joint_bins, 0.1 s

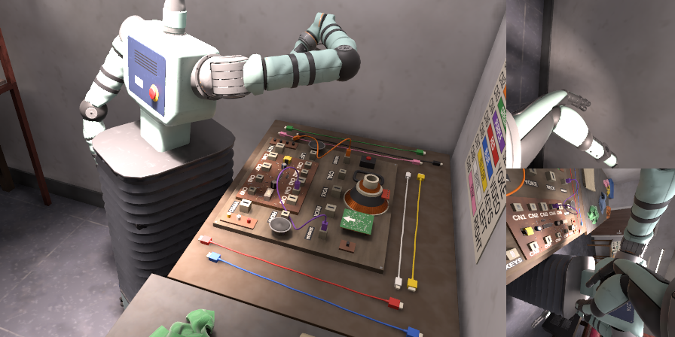R joints 91 52 -69 93 -85 137 -25, 364 -101 1090, -32 55 -77, -87 -49 1, 15, tips 12 20 105, 13 59 106, 5 36 62. L joints -33 15 -38 53 25 96 99, 53 303 647, 94 1 35, -27 -61 74, 81, tips 13 10 103, 18 -89 104, 3 -90 105. Torso joints 256. Base. Camera -553 -1070 1613, 53 63 -56, 78 -62 4

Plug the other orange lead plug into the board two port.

129 121 117 110 119 130 116 47 128 128 128 128 128 128 128 128 128 128 128 128 128 128 128 128 255 128 128 128 128 128 128 128 128 128 128 128 128 128
